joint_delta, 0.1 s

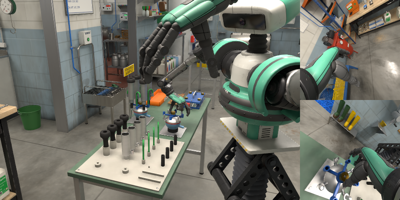R joints 32 92 -77 67 -70 87 -5, 127 -645 132, -1 0 -100, -89 45 1, 96, tips 6 -12 122, 24 100 126, 6 100 125, -10 40 66, -21 39 59. L joints 15 114 20 89 112 -87 7, 383 459 668, 0 1 -100, -100 0 0, 96, tips 15 12 123, 21 -106 124, 4 -106 125, -13 -107 122, -28 -104 102. Torso joints 385. Base. Camera 487 902 780, -11 -94 -34, -99 12 -1

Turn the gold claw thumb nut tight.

R492508492494509491486500t510499501i500500500m500500500r500500500l501500500 L502499499501499499500500 B500500500
